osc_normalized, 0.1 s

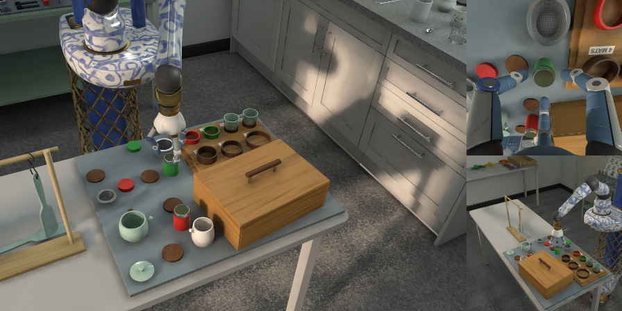R 539 63 98, 0 0 -100, 50 87 0, 60, tips 0 -38 147, 33 19 147, -33 19 147. Base. Camera 1551 -264 979, -68 36 -64, 43 90 6

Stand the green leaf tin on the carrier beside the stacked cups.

[0.000, 0.000, -0.029, 0.000, 0.000, 0.000, 0.16, 0.000, 0.000, 0.000, 0.000, 0.000, 0.000, 0.000, 0.000, 0.000, 0.000, 0.000, 0.000]
